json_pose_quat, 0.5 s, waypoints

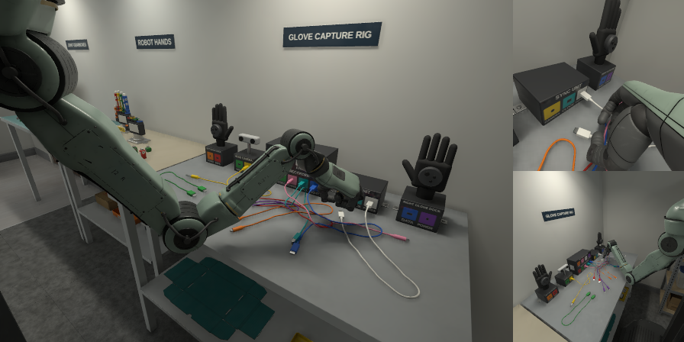R 636 -360 60, 33 10 -94, 34 -94 2, 6, tips 22 38 129, 24 75 131, 8 52 90, -13 48 80. Base. Camera -71 -559 467, 74 53 -40, 59 -81 1
{"arm": {"position": [0.636, -0.360, 0.060], "rotation": [0.019, -0.969, -0.173, -0.174], "gripper": 0.006, "thumb": [0.022, 0.038, 0.129], "index": [0.024, 0.075, 0.131], "middle": [0.008, 0.052, 0.090], "ring": [-0.013, 0.048, 0.080]}, "base": [0.000, 0.000, 0.000]}

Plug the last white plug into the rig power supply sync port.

{"arm": {"position": [0.629, -0.381, 0.036], "rotation": [0.025, -0.965, -0.195, -0.172], "gripper": 0.007, "index": [0.024, 0.075, 0.130]}}
